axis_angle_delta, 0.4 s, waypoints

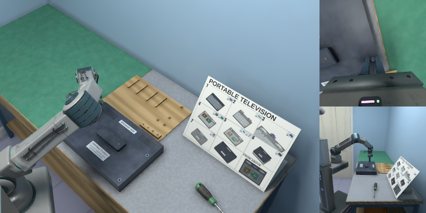R 400 -362 64, 0 -1 -100, 95 31 0, 16. Base. Camera -691 -348 1286, 63 -19 -75, -29 -96 -1

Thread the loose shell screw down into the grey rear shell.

position: 0.0 0.0 0.0; rotation: -0.27 -0.19 0.94 0.2; gripper: 0.0
base: 0.0 0.0 0.0
